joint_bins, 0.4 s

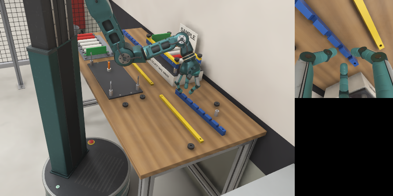R joints -26 18 96 -28 -85 -138, 494 147 67, -1 0 -100, -93 36 1, 36, tips 0 -26 153, 23 13 152, -23 13 152. Torso joints 710. Base. Camera 623 -951 756, -23 79 -57, 94 32 7

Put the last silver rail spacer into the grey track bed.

159 173 47 143 174 113 62 128 128 128 128 128 128 128 128 128 128 128 128 128
